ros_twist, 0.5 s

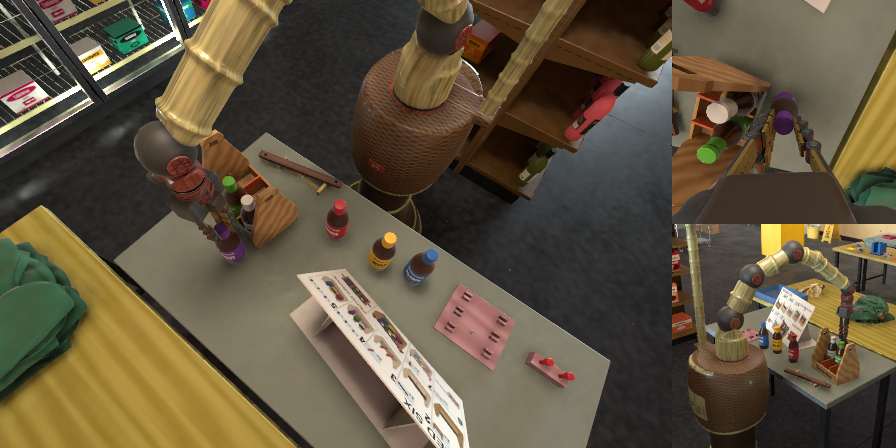R 694 -140 166, 0 0 -100, 95 31 0, 29. Base. Camera 795 222 812, -39 -22 -89, -60 79 6

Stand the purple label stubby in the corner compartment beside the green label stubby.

twist: {linear: {x: 0.013, y: -0.043, z: 0.096}, angular: {x: -0.01, y: -0.01, z: -0.13}}
gripper: {position: 0.001}
cmd_vel: {linear: {x: 0.000, y: 0.000}, angular: {z: 0.000}}
